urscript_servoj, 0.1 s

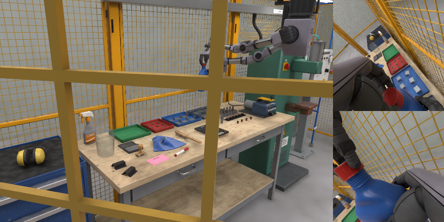R joints 49 -20 34 56 -37 1, 696 152 352, -3 93 -36, 100 3 0, 51, tips 15 13 124, 23 79 125, 5 79 125, -14 79 122, -34 78 109. L joints 67 -19 28 -45 -97 88, 696 159 461, 0 0 -100, -25 -97 0, 30, tips 15 -23 124, 22 -69 125, 5 -68 125, -12 -43 56, -28 -40 51. Torso joints 790. Base. Camera -307 2221 731, 54 -79 -30, -83 -56 1
servoj([0.8603, -0.3450, 0.5891, 0.9792, -0.6520, 0.0137]) # right
rq_move(119) # right
set_thumb([0.015, 0.013, 0.124]) # right
set_index([0.023, 0.079, 0.125]) # right
set_middle([0.005, 0.079, 0.125]) # right
set_ring([-0.014, 0.079, 0.122]) # right
set_little([-0.034, 0.078, 0.109]) # right
servoj([1.1716, -0.3396, 0.4916, -0.7799, -1.6933, 1.5408]) # left
rq_move(175) # left
set_thumb([0.015, -0.023, 0.124]) # left
set_index([0.022, -0.069, 0.125]) # left
set_middle([0.005, -0.068, 0.125]) # left
set_ring([-0.012, -0.043, 0.056]) # left
set_little([-0.028, -0.040, 0.051]) # left
set_torso([0.790])
set_base([0.000, 0.000, 0.0000])

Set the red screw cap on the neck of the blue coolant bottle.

servoj([0.8665, -0.3438, 0.5830, 0.9837, -0.6517, 0.0121]) # right
rq_move(159) # right
set_thumb([0.021, 0.060, 0.108]) # right
set_index([0.021, 0.055, 0.120]) # right
set_middle([0.005, 0.066, 0.122]) # right
set_ring([-0.014, 0.074, 0.121]) # right
set_little([-0.035, 0.074, 0.109]) # right
servoj([1.1645, -0.3380, 0.4816, -0.7791, -1.6770, 1.5485]) # left
rq_move(213) # left
set_thumb([0.020, -0.065, 0.106]) # left
set_index([0.020, -0.046, 0.117]) # left
set_middle([0.005, -0.048, 0.116]) # left
